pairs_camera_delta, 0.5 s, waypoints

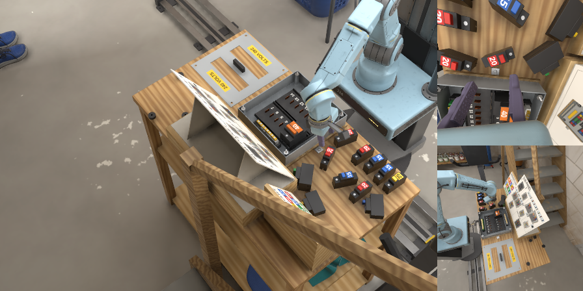R 326 -12 1744, 20 68 70, -56 67 -49, 54. Base. Camera 1613, -6 -54 -84

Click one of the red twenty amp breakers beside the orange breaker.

position x=+27 y=+34 z=+17 rotation rx=+10.5 ry=-10.2 rz=+0.4 | base forward=+0 left=+0 turn_left=+0.0
